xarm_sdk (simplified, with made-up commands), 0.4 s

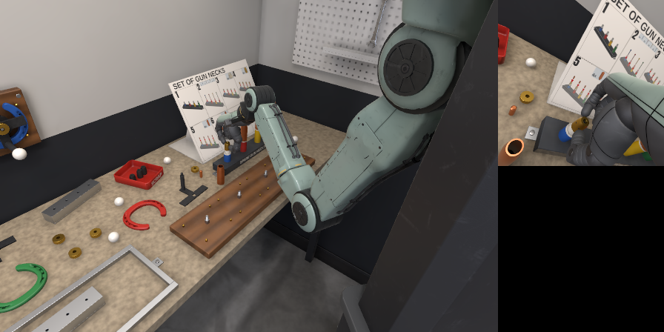R 620 235 84, 5 2 -100, 88 47 5, 15, tips 22 32 128, 23 79 130, 8 52 83, -13 49 74. Base. Camera -289 299 644, 81 -13 -57, -12 -99 5
arm.set_servo_cartesian([619.6, 235.0, 83.6, 177.0, 0.1, 118.1])
arm.set_gripper_position(112)
arm.move_thumb(22.0, 31.7, 128.5)
arm.move_index(23.4, 79.4, 129.9)
arm.move_middle(8.0, 52.4, 82.9)
arm.move_ring(-13.4, 48.6, 73.7)
base.move(0.0, 0.0, 0.0)

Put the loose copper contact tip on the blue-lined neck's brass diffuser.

arm.set_servo_cartesian([616.1, 240.9, 114.6, 177.7, 0.1, 120.0])
arm.set_gripper_position(96)
arm.move_thumb(22.0, 33.6, 128.8)
arm.move_index(23.3, 78.7, 130.3)
arm.move_middle(8.0, 52.4, 88.9)
arm.move_ring(-13.4, 48.7, 78.7)
